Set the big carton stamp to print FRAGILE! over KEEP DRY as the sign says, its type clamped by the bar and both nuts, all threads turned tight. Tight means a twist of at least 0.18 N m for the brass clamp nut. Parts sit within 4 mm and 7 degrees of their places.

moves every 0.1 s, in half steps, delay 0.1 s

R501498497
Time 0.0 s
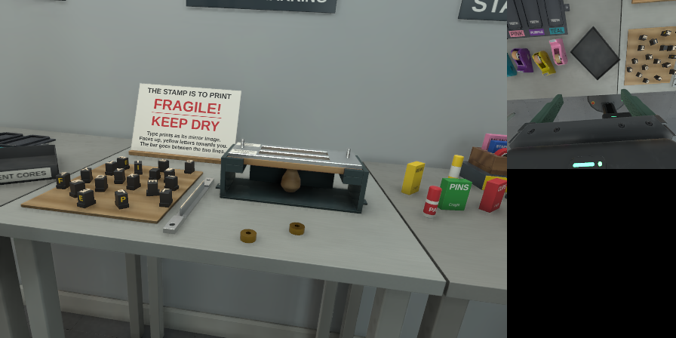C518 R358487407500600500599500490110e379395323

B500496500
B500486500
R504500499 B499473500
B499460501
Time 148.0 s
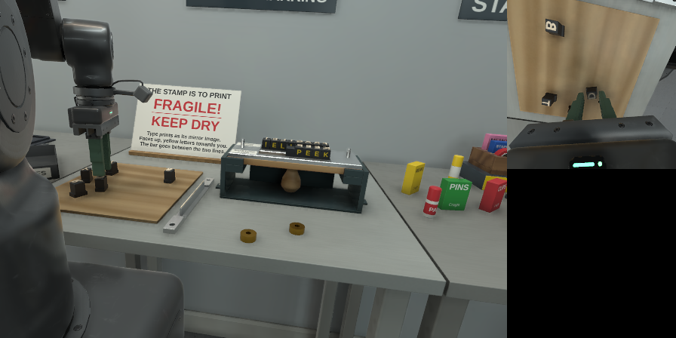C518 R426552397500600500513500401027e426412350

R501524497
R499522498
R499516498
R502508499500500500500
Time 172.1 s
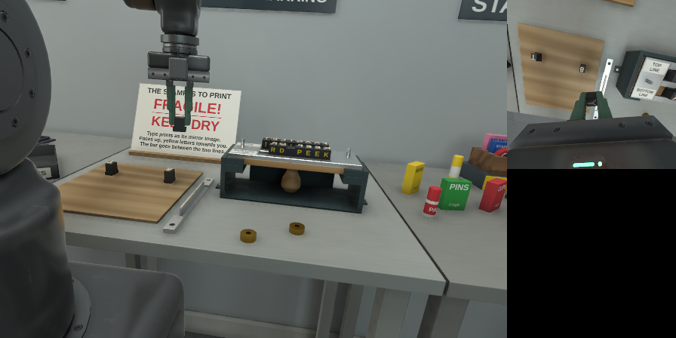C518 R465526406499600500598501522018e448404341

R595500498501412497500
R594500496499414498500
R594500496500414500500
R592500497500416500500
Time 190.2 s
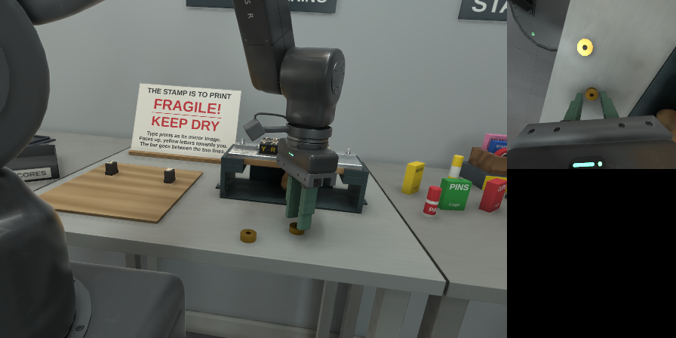C518 R519558368500600500466500594033e486415347

hold
hold
hold
R500498500
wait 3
R498500501500488500500
R498502501500476500500
R500506500500478500500
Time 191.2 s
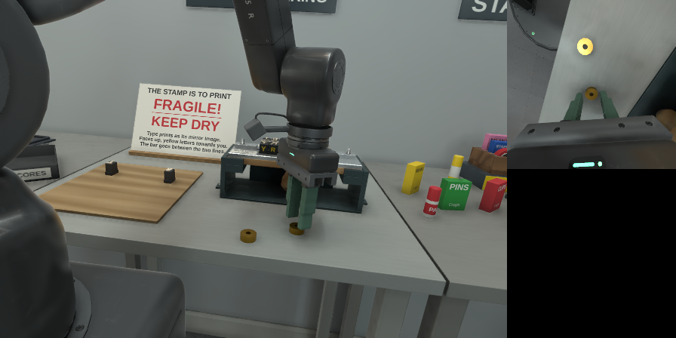C518 R519558368500600500463500593033e486415347

R500510500500484500500
R500512500500490500500
R497512499
R497510499
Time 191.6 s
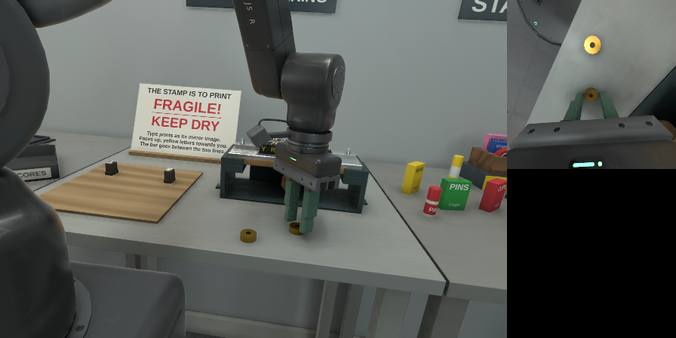C518 R519560368500600500451500587033e487417349

R499506498
R499502498
hold
R497498499500500500485
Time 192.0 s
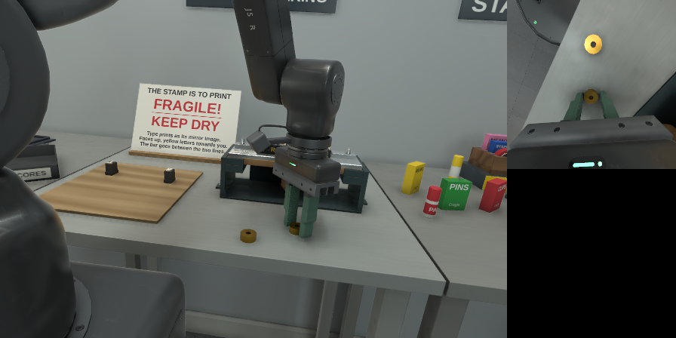C518 R519562368500600500451500587033e488418350

hold
hold
hold
hold
hold
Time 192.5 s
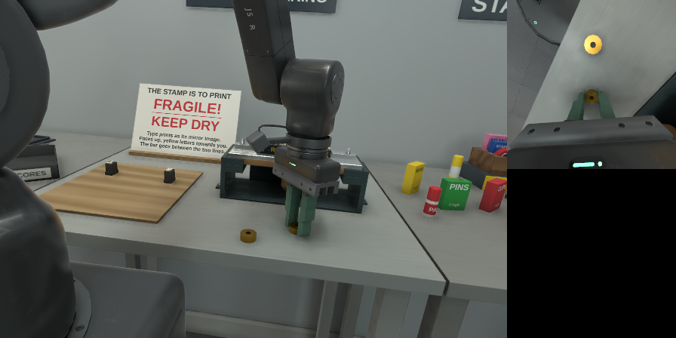C518 R519562368500600500451500587025e488418350

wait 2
R499492498500500500504
R499482498
R500460500
R502440506
R513426519499498498500
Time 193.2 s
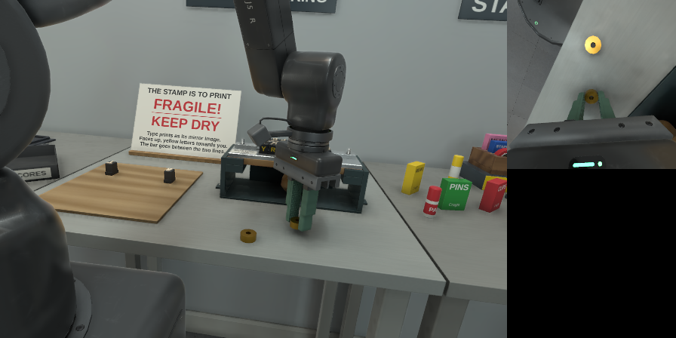C518 R520557368499600500451500587025e486415347

R525422534500494500500
R540422552500490500500
R553424566500490500500
R559424577500488500500
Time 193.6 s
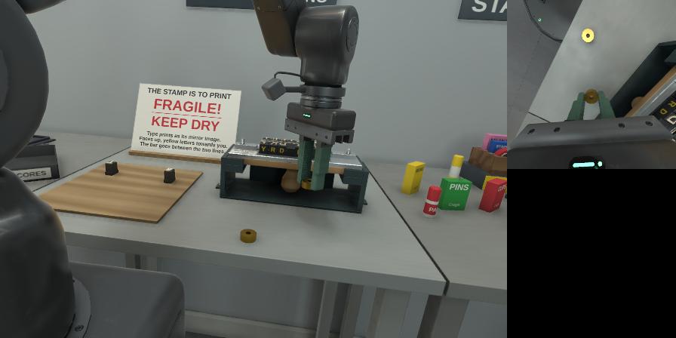C518 R525541376500600500447500585025e482409340

R562426580500486500500
R562440580500486500500
R559458577502488499500
R549478565502490499500
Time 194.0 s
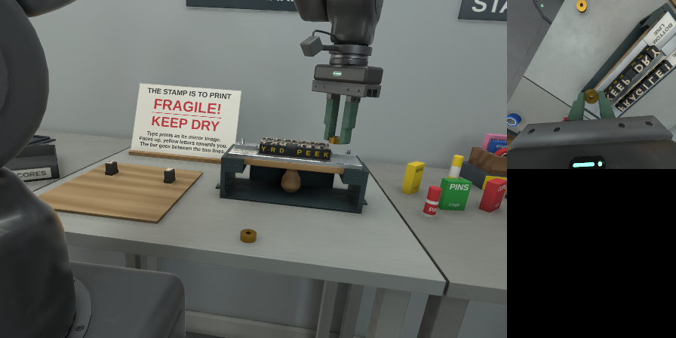C518 R539526393500600499439500580025e485412343

R537492551502492499500
R521498531
R509498514499498498500
hold
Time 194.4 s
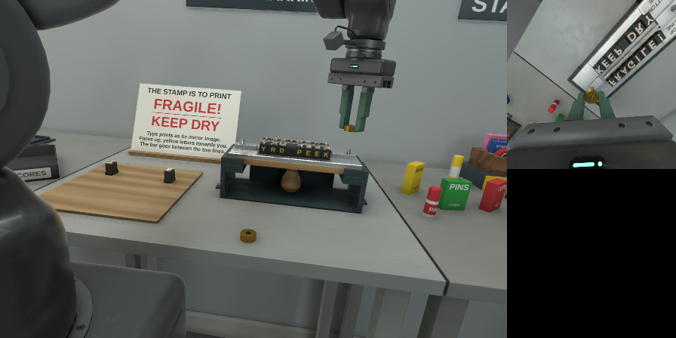C518 R547524404500600500435500576025e489418349

hold
hold
R499498498
hold
hold
